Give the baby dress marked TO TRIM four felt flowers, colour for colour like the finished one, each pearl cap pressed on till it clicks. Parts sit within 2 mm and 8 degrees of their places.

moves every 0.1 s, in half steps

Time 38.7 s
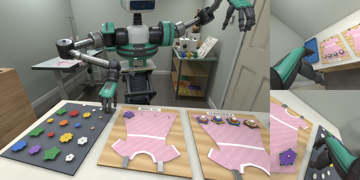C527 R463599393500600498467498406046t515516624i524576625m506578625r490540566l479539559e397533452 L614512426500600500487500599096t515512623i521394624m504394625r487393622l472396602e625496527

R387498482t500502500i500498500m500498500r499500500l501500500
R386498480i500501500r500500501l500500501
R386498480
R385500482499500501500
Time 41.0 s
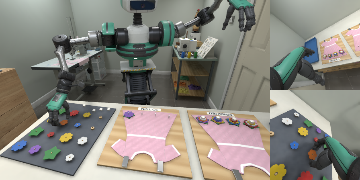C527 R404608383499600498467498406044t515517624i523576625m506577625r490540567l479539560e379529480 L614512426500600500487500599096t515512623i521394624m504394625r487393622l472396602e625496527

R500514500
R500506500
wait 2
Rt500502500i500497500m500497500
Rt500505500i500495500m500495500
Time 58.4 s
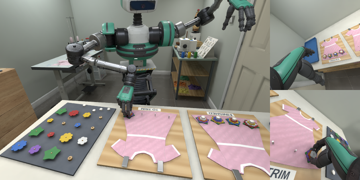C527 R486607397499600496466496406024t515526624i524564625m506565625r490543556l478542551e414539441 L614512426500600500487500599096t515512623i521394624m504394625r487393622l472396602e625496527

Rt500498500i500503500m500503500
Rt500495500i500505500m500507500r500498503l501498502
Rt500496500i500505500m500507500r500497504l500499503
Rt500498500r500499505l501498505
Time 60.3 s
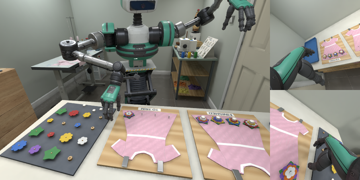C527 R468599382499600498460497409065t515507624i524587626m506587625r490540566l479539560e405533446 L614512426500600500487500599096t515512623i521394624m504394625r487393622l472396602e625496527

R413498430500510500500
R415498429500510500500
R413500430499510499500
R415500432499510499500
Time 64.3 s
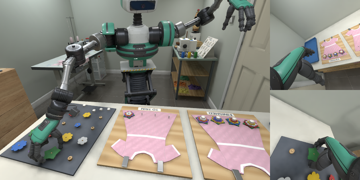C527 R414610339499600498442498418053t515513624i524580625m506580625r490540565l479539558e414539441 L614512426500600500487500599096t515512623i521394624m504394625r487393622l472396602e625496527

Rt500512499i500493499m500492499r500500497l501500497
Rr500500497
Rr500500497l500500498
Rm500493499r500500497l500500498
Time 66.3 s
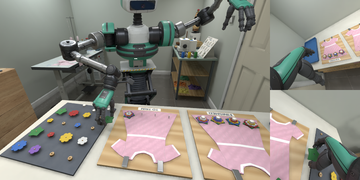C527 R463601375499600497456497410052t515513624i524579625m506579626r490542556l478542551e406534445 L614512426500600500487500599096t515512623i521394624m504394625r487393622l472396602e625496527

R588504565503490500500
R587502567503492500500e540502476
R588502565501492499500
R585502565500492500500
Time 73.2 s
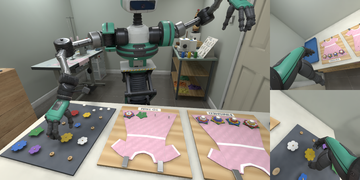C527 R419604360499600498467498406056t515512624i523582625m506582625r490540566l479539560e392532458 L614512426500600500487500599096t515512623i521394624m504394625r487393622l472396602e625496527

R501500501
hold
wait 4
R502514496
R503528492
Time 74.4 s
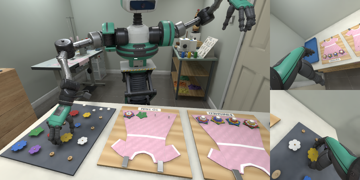C527 R419610359499600498467498406056t515512624i523582625m506582625r490540566l479539560e394533456 L614512426500600500487500599096t515512623i521394624m504394625r487393622l472396602e625496527

R500500500
Rt500503500i500497500m500497500
Rt500505500i500495500m500495500
Rm500495500
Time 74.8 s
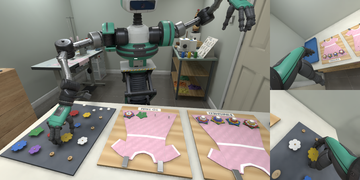C527 R419610359499600498467498406052t515514625i523580625m506580625r490540566l479539560e394533456 L614512426500600500487500599096t515512623i521394624m504394625r487393622l472396602e625496527

Rt500504500i500495500m500495500
Rt500504500i500495500m500495500
Rt500499500i500495500m500499500
Rt500503500i500499500m500499500
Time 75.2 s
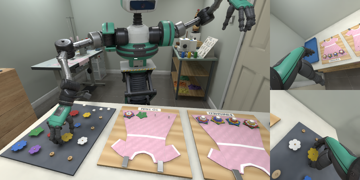C527 R419610359499600498467498406047t515514625i524576626m506577626r490540566l479539560e394533456 L614512426500600500487500599096t515512623i521394624m504394625r487393622l472396602e625496527

Rt500508499i500498500m500497499r500500498l500501498
Rt501514498i500497499m500495498r500500497l501500497
Rt501512498i499496499l501501497
Rt501513498i499493499m500493498r500500497l501501497
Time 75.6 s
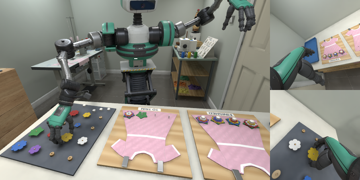C527 R419610359499600498467498406044t515517624i524576625m506576625r490540563l479539557e394533456 L614512426500600500487500599096t515512623i521394624m504394625r487393622l472396602e625496527

Rt501512498m500493499r500500497
Rl500500498
Rr500500497l500500498
hold
Rr500501497l500501498
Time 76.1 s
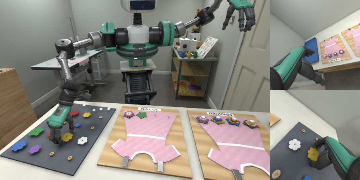C527 R419610359499600498467498406044t515517624i524576625m506576625r491540559l479540554e394533456 L614512426500600500487500599096t515512623i521394624m504394625r487393622l472396602e625496527

R500488500
R500466500
R517450509r499501498l500501498
R549450526
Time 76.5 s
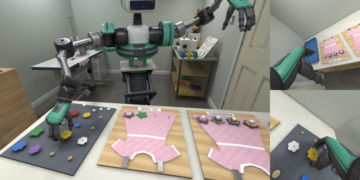C527 R420605359499600498467498406044t515517624i524576625m506576625r490541557l479541552e393532457 L614512426500600500487500599096t515512623i521394624m504394625r487393622l472396602e625496527

R579462541
R597482552
R606498555
R608504558
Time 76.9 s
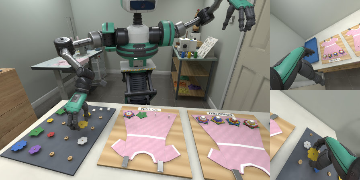C527 R438600368499600498467497406044t515517624i524576625m506576625r490542556l478542551e393531456 L614512426500600500487500599096t515512623i521394624m504394625r487393622l472396602e625496527

R607504556e526502473
R607504556
R607502556
R607502556
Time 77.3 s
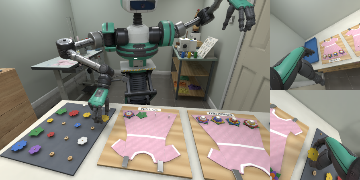C527 R460600379499600498467497406044t515517624i524576625m506576625r490542556l478542551e399532450 L614512426500600500487500599096t515512623i521394624m504394625r487393622l472396602e625496527

R607502556
R607504556
R607504556
R606502555
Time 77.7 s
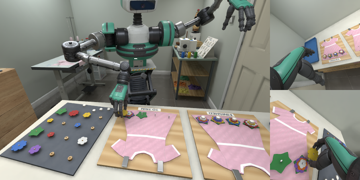C527 R479601389499600498467497406044t515517624i524576625m506576625r490542556l478542551e411535442 L614512426500600500487500599096t515512623i521394624m504394625r487393622l472396602e625496527

R595502549
R574502538
R544502524
R518500511
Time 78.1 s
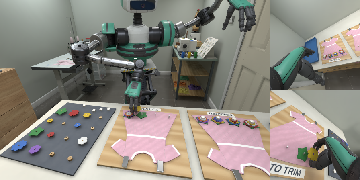C527 R498602398499600498467497406044t515517624i524576625m506576625r490542556l478542551e423538437 L615512426500600500487500599096t515512623i521394624m504394625r487393622l472396602e625496527

hold
hold
hold
hold
hold
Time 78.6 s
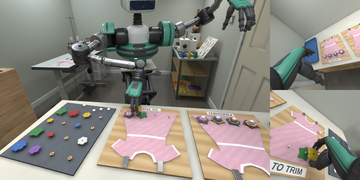C527 R498602398499600498467498406044t515517624i524576625m506576625r490542556l478542551e424538437 L614512426500600500487500599096t515512623i521394624m504394625r487393622l472396602e625496527

R514506498
R527514494
R534518493
R531518493
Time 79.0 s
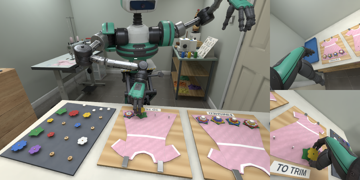C527 R502604397499600498467498406044t515517624i524576625m506576625r490542556l478542551e428539436 L614512426500600500487500599096t515512623i521394624m504394625r487393622l472396602e625496527

R517514495
R503510497
R494506497
R494506497
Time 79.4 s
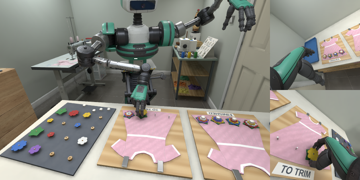C527 R504606396499600498467498406044t515517624i524576625m506576625r490542556l478542551e431541435 L614512426500600500487500599096t515512623i521394624m504394625r487393622l472396602e625496527

R497506500
R500504500
R501502501t500512499r500501500
hold
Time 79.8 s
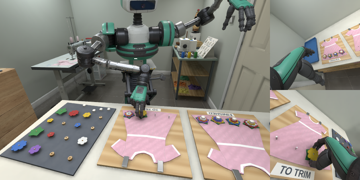C527 R504607396499600498467498406044t515517624i524576625m506576625r490542556l478542551e430541435 L614512426500600500487500599096t515512623i521394624m504394625r487393622l472396602e625496527

hold
hold
R500504500
R500510500t500510498i500495499m500496499
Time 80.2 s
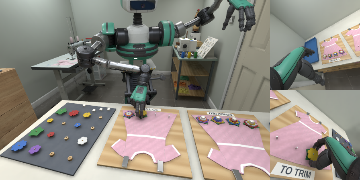C527 R504607396499600498467498406044t515517625i524575625m506575625r490543556l478542551e430541436 L614512426500600500487500599096t515512623i521394624m504394625r487393622l472396602e625496527

R500510500t500503500i500498500m500499500
Rt500499500i500501500m500501500
Rt500499500i500502500m500502500
Rt500499500i500502500m500503500
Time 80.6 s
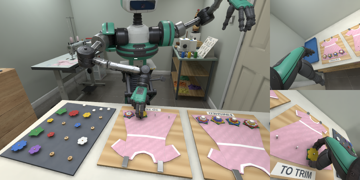C527 R504609396499600498467497406046t515515625i524576626m506576625r490543556l478542551e431542436 L614512426500600500487500599096t515512623i521394624m504394625r487393622l472396602e625496527

Rt500498500i500503500m500503500
Rt500495500i500506500m500506500r500499501l500499501
Rt500496500r500497503
Rr500498506l501498505
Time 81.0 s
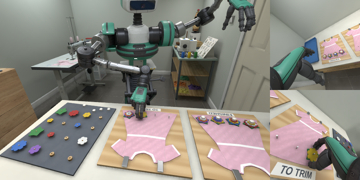C527 R504609396499600498467498406056t515511625i524582626m506582625r490541557l478541552e431542436 L614512426500600500487500599096t515512623i521394624m504394625r487393622l472396602e625496527

Ri500501500r500499504l501499504
Rr500500503
Rr500500502l501498503
Rt500501500r500500502l501499503
Rr500500502
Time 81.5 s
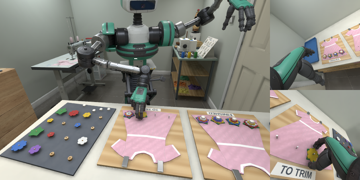C527 R504609396499600498467498406058t515510625i524583625m506583625r490540563l479538558e431542436 L614512426500600500487500599096t515512623i521394624m504394625r487393622l472396602e625496527

Rr500500502
Rr500500502l500500501
R500488500r500500502l500500501
R497468500
R481452491t500504500i500495500m500495500
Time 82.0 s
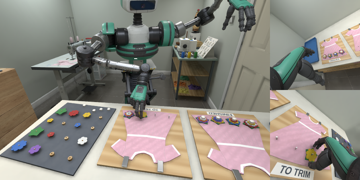C527 R504605396499600498467498406057t515511625i524583625m506583625r490540566l479539559e430541435 L614512426500600500487500599096t515512623i521394624m504394625r487393622l472396602e625496527

R449452474
R418466462t500504500i500495500m500495500l500500501
R401484453t500504500i500497500m500497500
R396496450l500501500
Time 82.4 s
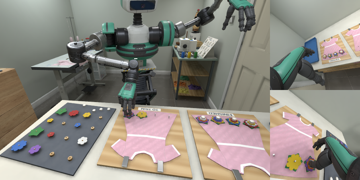C527 R487599389499600498467498406047t515516625i524577626m506577625r490540566l479539560e418536439 L614512426500600500487500599096t515512623i521394624m504394625r487393622l472396602e625496527

R393500450t500501500
R393498450t500502500i500498500m500498500
R394498448t500501500i500499500m501500500
R394498448
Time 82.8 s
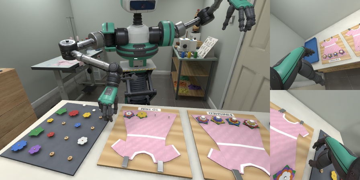C527 R466599378499600498467498406043t515517625i524576626m506576625r490540566l479539559e404533446 L614512426500600500487500599096t515512623i521394624m504394625r487393622l472396602e625496527

R394500448m500501500
R393500450
R393500450
R394500451
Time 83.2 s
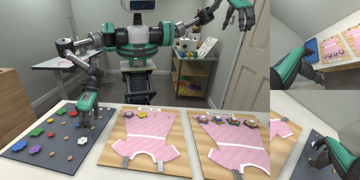C527 R444599368499600498467498406044t515518625i524576626m506577625r490540566l479539559e396532453 L614512426500600500487500599096t515512623i521394624m504394625r487393622l472396602e625496527

R394498448497500500500e480490519
R396498450
R394498448
R396500450
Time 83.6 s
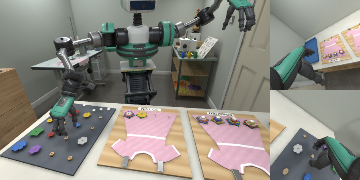C527 R422599358499600498467498406044t515518625i524576626m506577625r490540566l479539559e393531457 L614512426500600500487500599096t515512623i521394624m504394625r487393622l472396602e625496527

R393500450
R396502450
R397506451
R412514456
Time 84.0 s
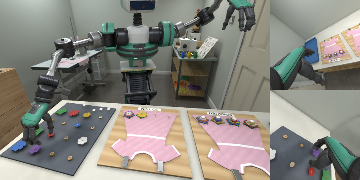C527 R401600349499600498467498406044t515518625i524576626m506577625r490540566l479539559e395532455 L614512426500600500487500599096t515512623i521394624m504394625r487393622l472396602e625496527

R435522468
R462520480
R485512492
hold
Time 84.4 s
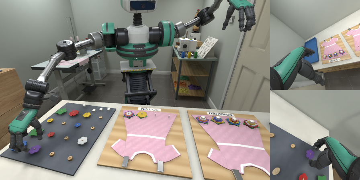C527 R394604345499600498467498406044t515518625i524576626m506577625r490540566l479539559e398534452 L614512426500600500487500599096t515512623i521394624m504394625r487393622l472396602e625496527

hold
hold
hold
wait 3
R502514496
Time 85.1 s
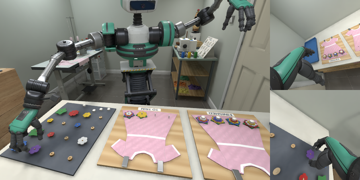C527 R394604345499600498467497406044t515518625i524576626m506577625r490540566l479539559e398534452 L614512426500600500487500599096t515512623i521394624m504394625r487393622l472396602e625496527

R502528490
R503534492
R500526497
R500514500
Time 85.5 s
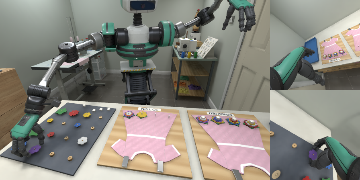C527 R394609344499600498467497406044t515518625i524576626m506577625r490540566l479539559e401537449 L614512426500600500487500599096t515512623i521394624m504394625r487393622l472396602e625496527

hold
R500500500
hold
Rt500506500i500494500m500495500
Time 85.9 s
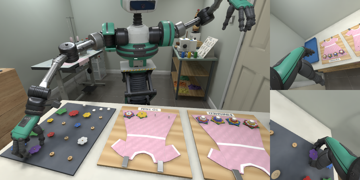C527 R394610344499600498467497406044t515518625i524576626m506577625r490540566l479539559e402537449 L614512426500600500487500599096t515512623i521394624m504394625r487393622l472396602e625496527

hold
Ri500494500m500495500
Rt500501500i500499500m500495500
Rm500495500
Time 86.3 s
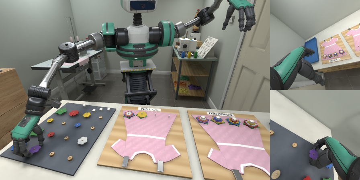C527 R394610344499600498467497406035t515521625i524571626m506571625r490540566l479539559e402537449 L614512426500600500487500599096t515512623i521394624m504394625r487393622l472396602e625496527

Rt500505499i499497500m500499500
Rt501510498i499495499m500499499r500500498l500500499
Rt501511498m500499499r500500497l500500497
Ri500495499m500497499l501500497
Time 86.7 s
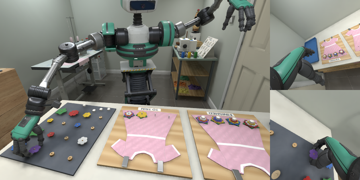C527 R394610344499600498467497406034t515522625i524571626m506572625r490540564l479540558e402537449 L614512426500600500487500599096t515512623i521394624m504394625r487393622l472396602e625496527

Rt500510498i500494499m500495499r500500497
Rr500500497l501501498
Ri499493499l500500498
Rt501510498r500500497l500500498
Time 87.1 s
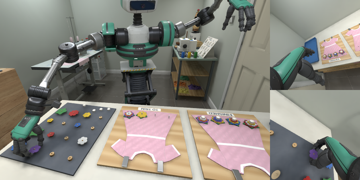C527 R394610344499600498467497406033t515523624i524570626m506571625r490540561l479540555e402537449 L614512426500600500487500599096t515512623i521394624m504394625r487393622l472396602e625496527

R500496500t501511498l500500498
R500478500r500501497l500501498
R506460503m500495498l500501498
R529448517t502512498r500501498l500501498
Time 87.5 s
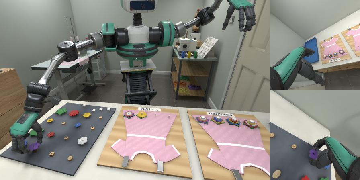C527 R395605344499600497467497406033t515522625i524570626m506571625r490541558l479541552e400536450 L614512426500600500487500599096t515512623i521394624m504394625r487393622l472396602e625496527

R557452532i499493498r500501498
R580468545t502513497l500501499
R594488551r499501499e477482522
R603500555r499502499
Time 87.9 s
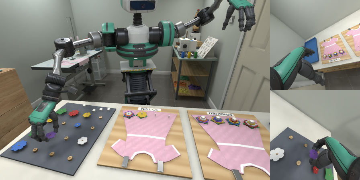C527 R412600353499600497467497406033t515523624i524570626m506571625r490542556l478542551e394531455 L614512426500600500487500599096t515512623i521394624m504394625r487393622l472396602e625496527

R603504555
R603504555
R603502555
R603502555
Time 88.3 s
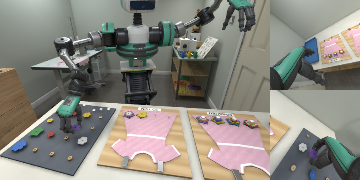C527 R433600363499600497467496406033t515523624i524570626m506571625r490543556l478542551e393531456 L614512426500600500487500599096t515512623i521394624m504394625r487393622l472396602e625496527

R603502555
R603502555
R601502553e526500473
R601502553
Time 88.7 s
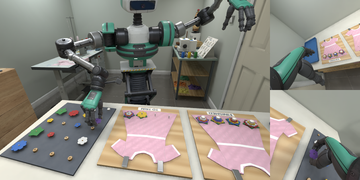C527 R451601373499600497467497406033t515523624i524570626m506571625r490543556l478542551e397532453 L614512426500600500487500599096t515512623i521394624m504394625r487393622l472396602e625496527

R601502553
R603502555
R603502555
R601502553
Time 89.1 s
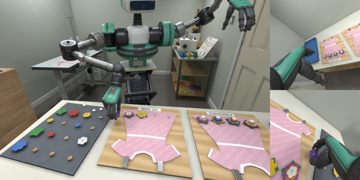C527 R472601383499600497467497406033t515523624i524570626m506571625r490543556l478542551e405534445 L614512426500600500487500599096t515512623i521394624m504394625r487393622l472396602e625496527

R600502554
R600502554
R596500550
R579500541
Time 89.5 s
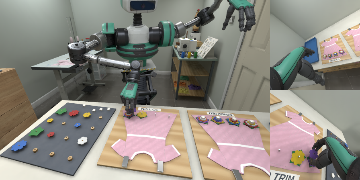C527 R492601394499600497467497406033t515523624i524570626m506571625r490543556l478542551e419537438 L614512426500600500487500599096t515512623i521394624m504394625r487393622l472396602e625496527

R556500530
R529500517
hold
hold
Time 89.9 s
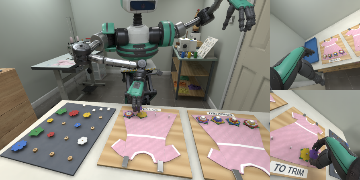C527 R500601398499600497467497406033t515523624i524570626m506571625r490543556l478542551e425538436 L615512426500600500487500599096t515512623i521394624m504394625r487393622l472396602e625496527

hold
hold
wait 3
R510508499
R521514497
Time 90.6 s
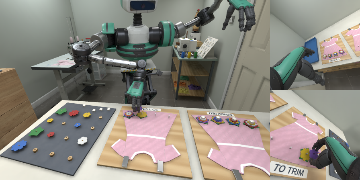C527 R500601398499600497467497406033t515523624i524570626m506571625r490543556l478542551e426538436 L614512426500600500487500599096t515512623i521394624m504394625r487393622l472396602e625496527

R530518497
R527516497
R514514498
R500510497
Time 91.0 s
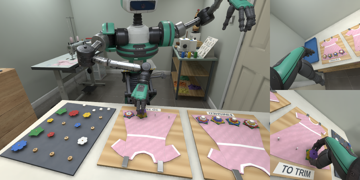C527 R505605397499600497467497406033t515523624i524570626m506571625r490543556l478542551e431540435 L615512426500600500487500599096t515512623i521394624m504394625r487393622l472396602e625496527

R494508497
R496506498
R497506500
R500506500
